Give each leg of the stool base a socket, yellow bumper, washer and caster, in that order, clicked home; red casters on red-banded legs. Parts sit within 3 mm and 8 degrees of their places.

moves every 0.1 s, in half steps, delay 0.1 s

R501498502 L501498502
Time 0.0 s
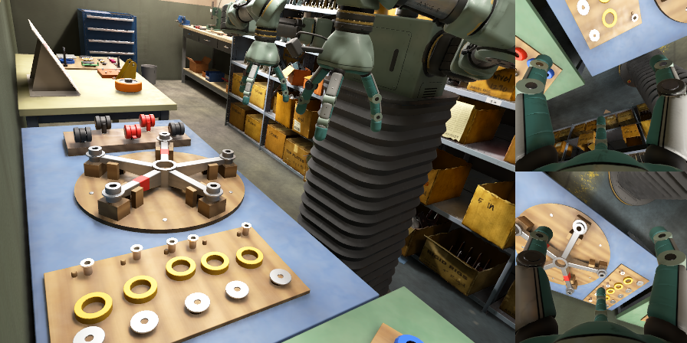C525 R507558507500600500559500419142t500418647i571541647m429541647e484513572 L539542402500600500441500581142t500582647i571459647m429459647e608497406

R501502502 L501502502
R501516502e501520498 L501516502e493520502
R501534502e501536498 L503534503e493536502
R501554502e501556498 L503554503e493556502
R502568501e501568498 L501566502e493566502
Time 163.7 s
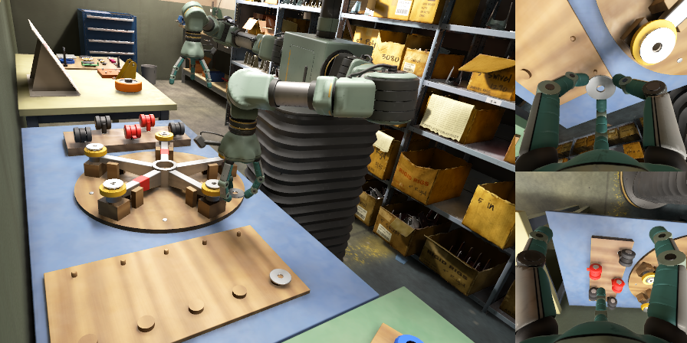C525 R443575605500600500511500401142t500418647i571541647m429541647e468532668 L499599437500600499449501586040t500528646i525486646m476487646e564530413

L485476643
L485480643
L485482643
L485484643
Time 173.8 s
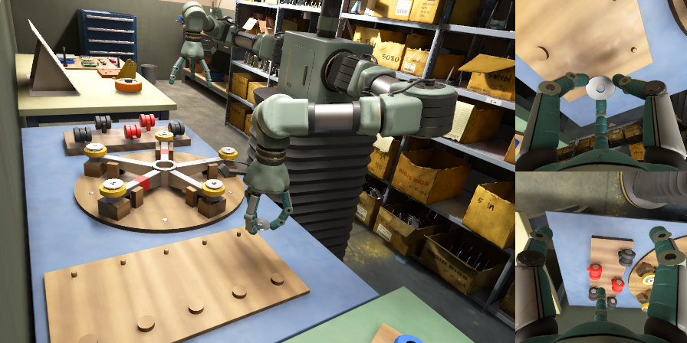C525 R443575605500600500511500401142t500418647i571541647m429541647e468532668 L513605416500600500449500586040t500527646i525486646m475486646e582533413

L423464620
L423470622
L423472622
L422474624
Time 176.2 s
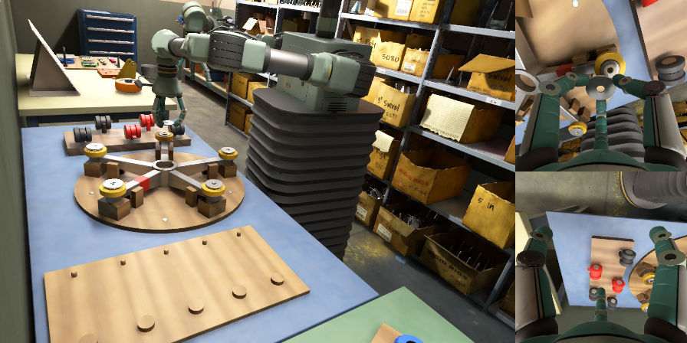C525 R443575605500600500510500401142t500418647i571541647m429541647e468533668 L436596533501600500449501586040t500528646i525486646m475486646e485528484

hold
L502508499
L502500499
hold
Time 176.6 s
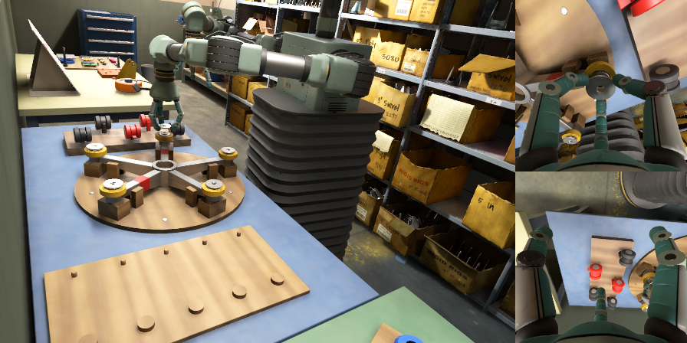C525 R443575605500600500511500401142t500418647i571541647m429541647e468532668 L433600536500600500449500586040t500528646i525486646m475486646e484531488

hold
hold
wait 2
L505496495
hold
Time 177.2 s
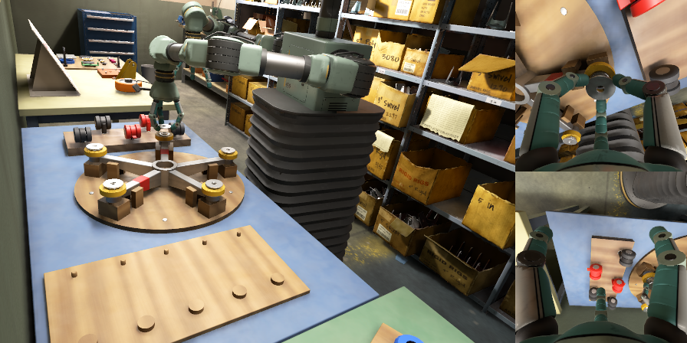C525 R443575605500600500510500401142t500418647i571541647m429541647e468533668 L433600536500600500449500586040t500528646i525486646m475486646e484531488

hold
hold
hold
L504498499
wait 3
R502496499500492500500t500504500i497498500m503498500 L504508499501500502500
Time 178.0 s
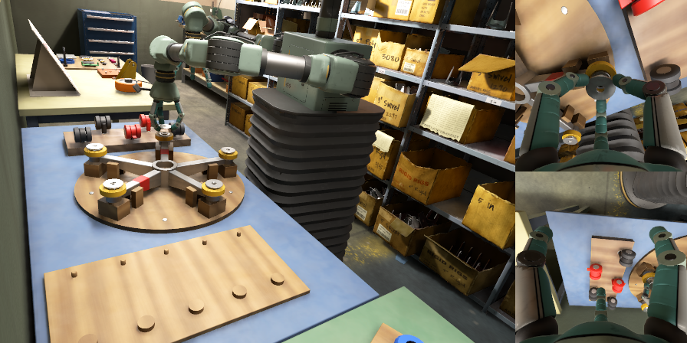C525 R443575605500600500511500401142t500418647i571541647m429541647e468533668 L434600536500600500449500586040t500528646i525486646m475486646e484531487

R502496499500484500500t500512500i490494500m510494500 L504520499501500504500
R502496499500478500500i490494500m510494500 L504524499
R502498499500478500500t500510499i491495499m509495499 L502520499t500492497i491507496m509506496
R504498499500476500500t500506500i491495500m509495500 Lt500497499i497502499m503502499
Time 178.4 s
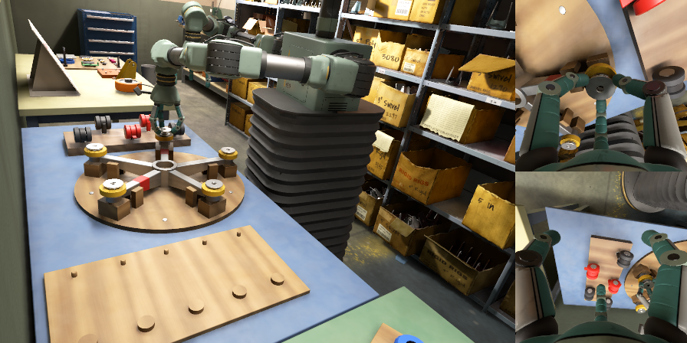C525 R443575605500600500519500402125t500430647i561535647m439535647e468532668 L434603536498600500449499586040t500528646i525486646m475486646e484533486

R504498499500476500500t500505500i490495500m510495500 Lt500501500i501500500m499500500
R504496499500476500500t500505500i490494500m510494500 Lt500502500i502499500m498499500
R502496499500476500500t500506500i490494500m510494500 L504498499t500503500i502498500m497498500
R502496499500476500500t500508500i490494500m510494500 Lt500503500i502498500m497498500
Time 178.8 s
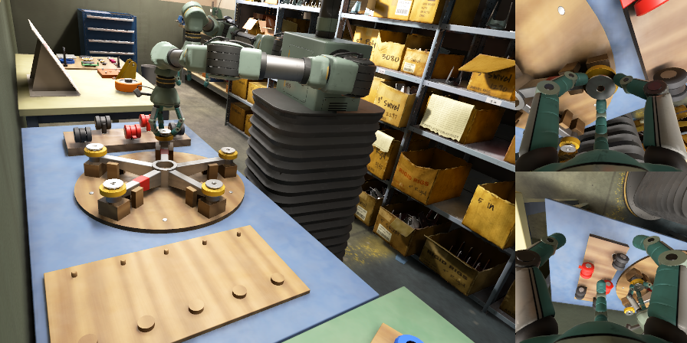C525 R443575605500600500530500405106t500436647i551530647m449530647e468532668 L433604536498600500449499586044t500529647i527485646m474485646e484534487

R502498499499476502500t500508500i490494500m510494500
R502498499499476502500t500509500i496498500m504498500 Lt500502500
R504498499500478500500t500509500i496498500m504498500 L502494499i501500500
R504496499500478500500t500509500 L505480495t500501500
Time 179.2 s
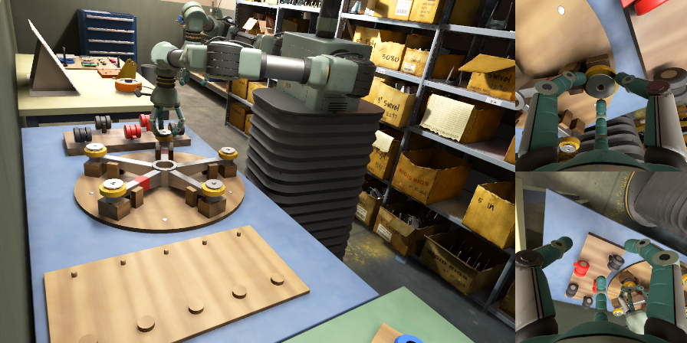C525 R443575605500600500544500410082t500447647i540523647m460523647e468532669 L434604536498600500449499586050t500533647i528483647m471484646e484534486

R502496499500476500500t500499500 L511462489t500501500
R502496499502476501500t500508499i486492497m514492497 L530446467500494500500
R502496499502476501500t500504500i499499500m501499500 L551440444500490500500e520466427
R502496499500476500500t500512498i489493497m511493497 L571442418500486500500
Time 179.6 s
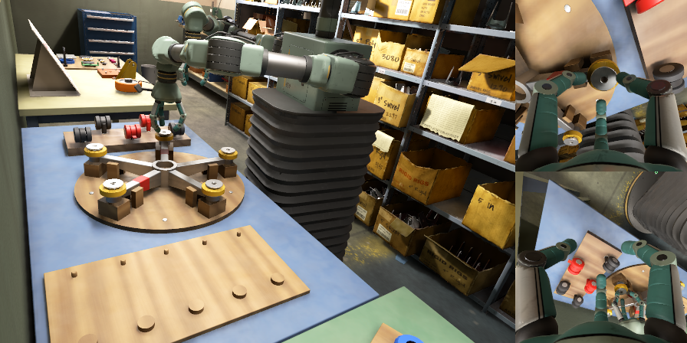C525 R443575605500600500556500417065t500454646i533519646m467519646e468532669 L436599534498600500447499585051t500534647i529483647m471483646e485531484

R504498495500476500500t500500501i506503501m494503501 L581448402500484500500m499500501
R501504482500476500500 L587452396501484498500
R496512463500476500500t500496501 L590456394501482498500
R489524437499476502500 L592458393501482498500
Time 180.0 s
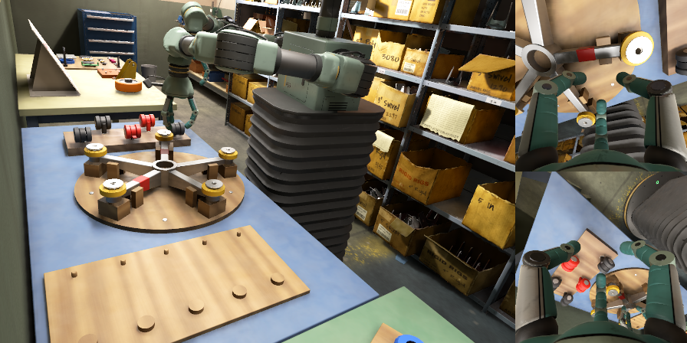C525 R443575604500600500567500425068t500457647i536520646m464520646e468531668 L448590518498600500440499580051t500534647i529483647m470483647e492525465

R482538414499476502500 L592462393501482498500
R479552397500478500500 L593462391499482498500
R479560390500478500500 L593464391499482498500
R480568393500478500500 L593464391499482498500
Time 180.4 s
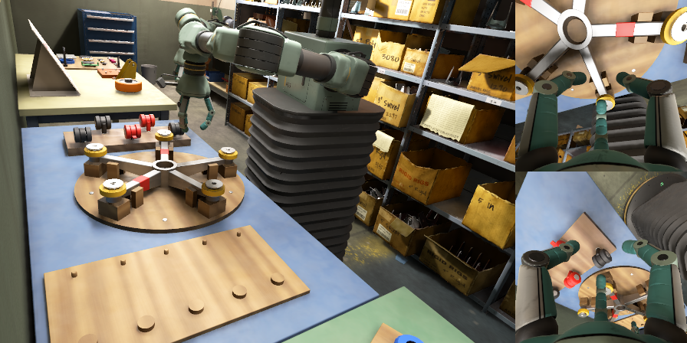C525 R440582590500600500576500435071t500456647i538521647m462521647e459533659 L463584501498600500432499574051t500534647i529483647m470483647e504521447

R482572400499476502500e447530408 L594468393501482498500
R486570417499476502500e459528422 L594468393501484498500
R489562437499476502500e471528440 L594470393501484498500
R495546459 L593470391499484498500
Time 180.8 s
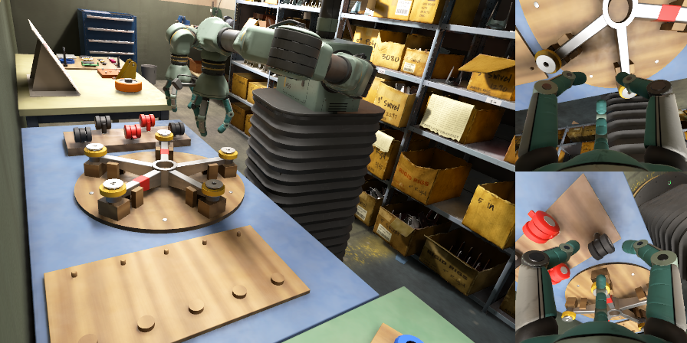C525 R437592576500600500583500444071t500456647i538521647m462521647e450538644 L476580485499600500426499567051t500534647i529483647m470483647e521518431

R498534479 L593474391499482498500
R501522490 L592476393499482498500
R501512498 L592476393500482500500
L595480391500482500500
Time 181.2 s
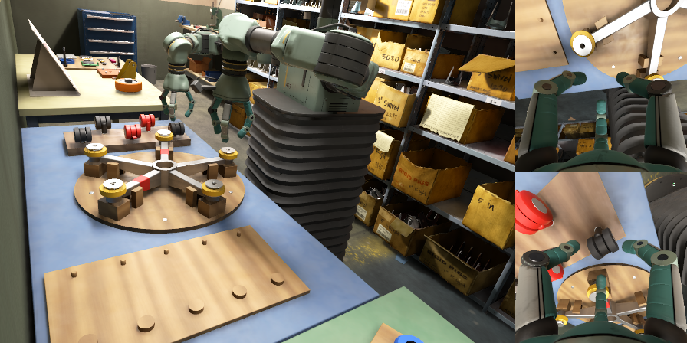C525 R436600570500600500587500450071t500456647i538521647m462521647e448541640 L492575465500600500419500559051t500534647i529483647m470483647e543517420

R502500501 L592482393500482500500
L589490398499484498500
L580496408499488498500
L561506430
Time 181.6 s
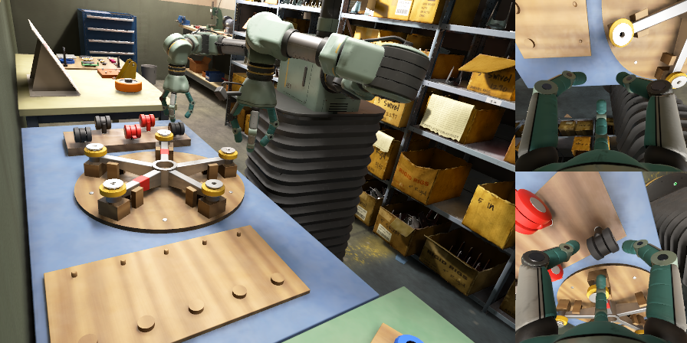C525 R436600570500600500587501450071t500456647i538521647m462521647e448542639 L507573448499600500414499551051t500534647i529483647m470483647e566519414

L543512452
L523510475
L509504490500500500500
hold
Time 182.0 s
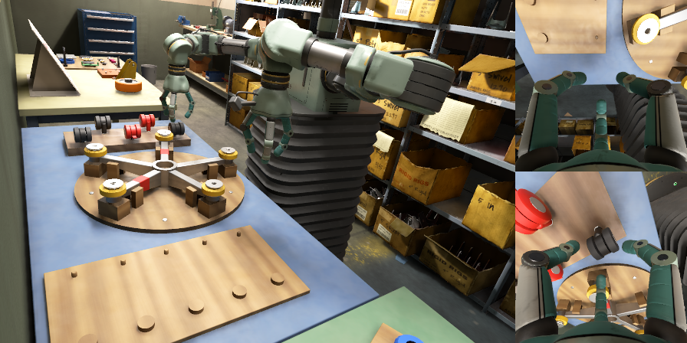C525 R436600570500600500587501450071t500456647i538521647m462521647e448542639 L514575439500600500413500549051t500534647i529483647m470483647e578523413

L501498502
hold
hold
hold
hold
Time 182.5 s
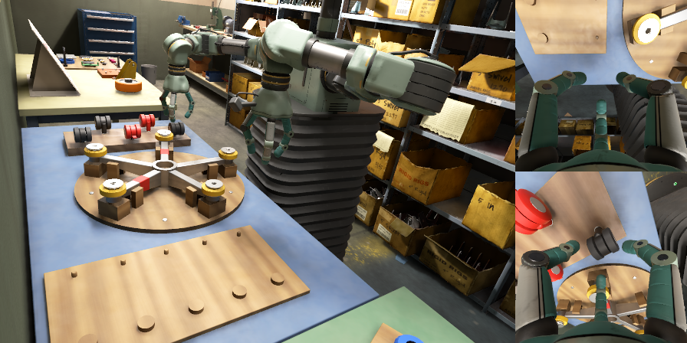C525 R436600570500600500587501450071t500456647i538521647m462521647e448542639 L514575439500600500413500549051t500534647i529483647m470483647e579523413

L499498504
hold
hold
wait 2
R500514500500498500500
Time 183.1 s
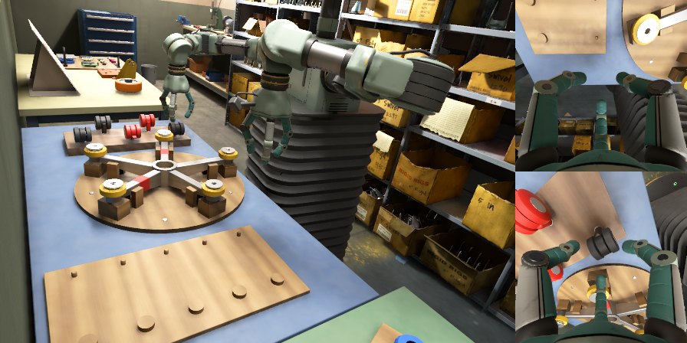C525 R436600570500600500587501450071t500456647i538521647m462521647e448542639 L513575440500600500413500549051t500534647i529483647m470483647e578523413

R500530500
R500548500
R500552500t500505500i496498500m504498500
R500550500
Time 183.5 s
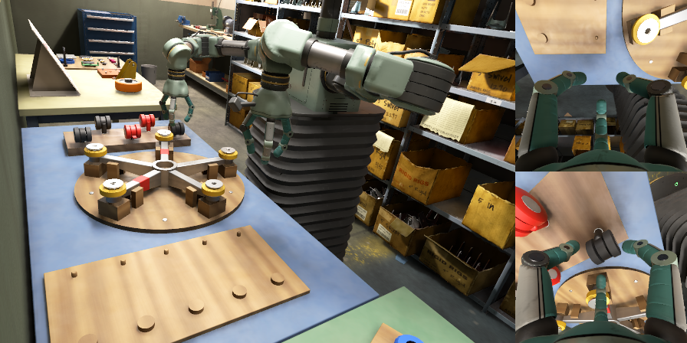C525 R436605570500600500587500451071t500456647i538521647m462521647e448544639 L513575440500600500413500549051t500534647i529483647m470483647e578523413

R502540501t500505500i496498500m504498500
R502526501t500506500i496498500m504498500 L503496503
Rt500506500i496498500m504498500
R501502502t500506500i496497500m504497500
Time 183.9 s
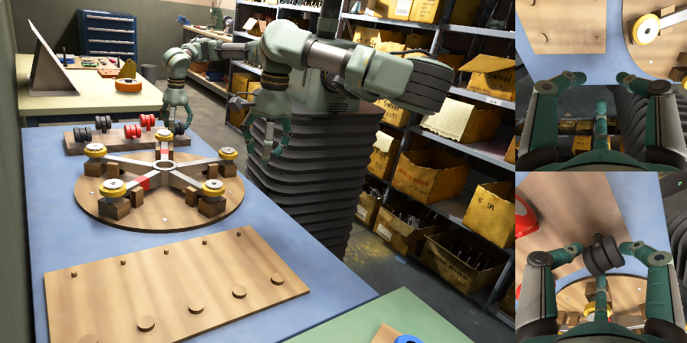C525 R436612570500600500587500451059t500463647i533519647m467519647e448548639 L513575440500600500413500549051t500534647i529483647m470483647e578523413

Rt500501500i500499500m501499500
Rt500512496i486492495m514492495
Rt500523490i472484487m528484487
Rt500532486i463479479m537478479
Rt500530486
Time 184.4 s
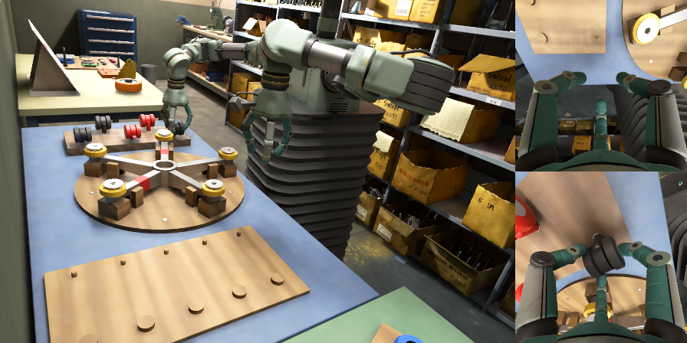C525 R436612570500600500587501451054t500467646i531518646m470518646e448549639 L513575440500600500413500549051t500534647i529483647m470483647e578523413

R502494501t500529487i465480481
R502488501
R502472501
R502456499
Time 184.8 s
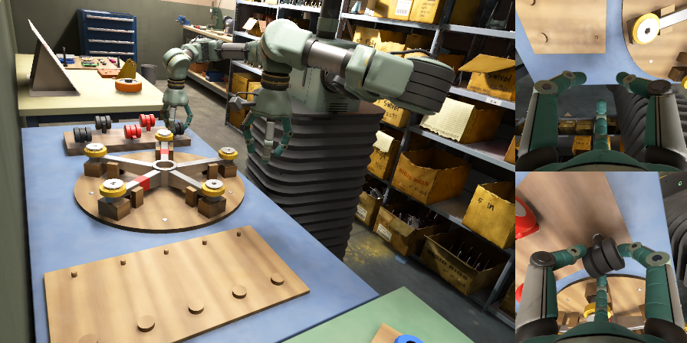C525 R436612570500600500587500451052t500468646i529517645m470518646e448549639 L513575440500600500413500549051t500534647i529483647m470483647e578523413

R508438492
R520428481
R540428459
R559432438498500499500
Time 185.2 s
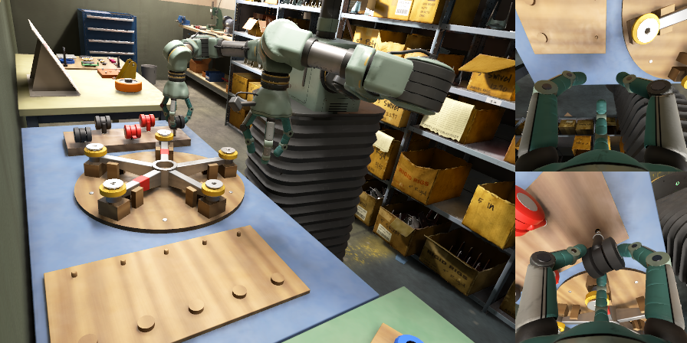C525 R436604569500600500587501451052t500468646i529517645m470518646e448544638 L513575440500600500413500549051t500534647i529483647m470483647e579523413

R574438419
R583444409
R588450406499500498500
R591456405
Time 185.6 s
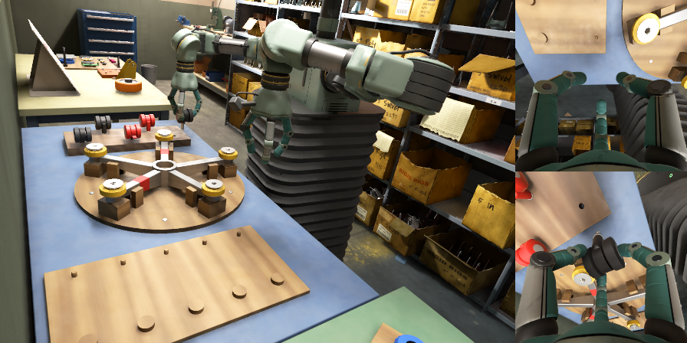C525 R447594557500600499587500451052t500468646i529518645m470518646e444540627 L513575440500600500413500549051t500534647i529483647m470483647e578523413

R591458405497500497500 L501498502
R591460405
R591464405
R591468405498500499500m535477479
